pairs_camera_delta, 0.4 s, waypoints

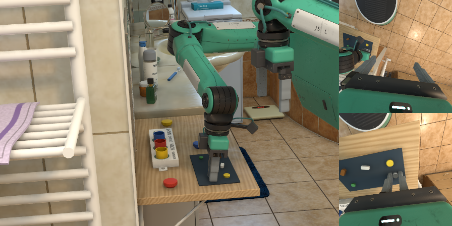R 115 164 1476, -6 94 32, 8 33 -94, 17. L 228 -33 1225, 5 94 33, 23 31 -92, 110. Camera 661, -5 -94 -33

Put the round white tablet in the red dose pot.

R: position x=-19 y=-33 z=+13 rotation rx=-0.1 ry=+0.0 rz=+0.0 grip=-1 | L: position x=+0 y=+0 z=+0 rotation rx=-0.1 ry=+0.0 rz=+0.0
